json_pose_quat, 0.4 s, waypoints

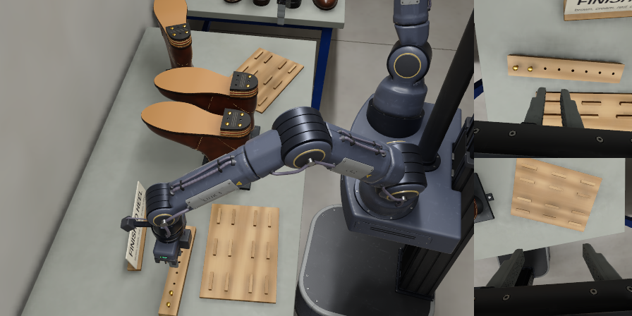R 441 -322 293, 0 1 -100, 1 -100 -1, 82. L 518 465 127, 0 -1 -100, 13 -99 1, 20. Base. Camera 211 971 1189, 18 -61 -77, -96 -27 -1
{"right": {"position": [0.441, -0.322, 0.293], "rotation": [0.003, -1.000, -0.003, -0.002], "gripper": 0.082}, "left": {"position": [0.518, 0.465, 0.127], "rotation": [0.004, 0.998, 0.065, -0.002], "gripper": 0.020}, "base": [0.000, 0.000, 0.000]}

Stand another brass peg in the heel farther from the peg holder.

{"right": {"rotation": [0.003, -1.000, -0.004, -0.001]}, "left": {"position": [0.522, 0.514, 0.065], "rotation": [0.001, 0.998, 0.065, 0.000]}}
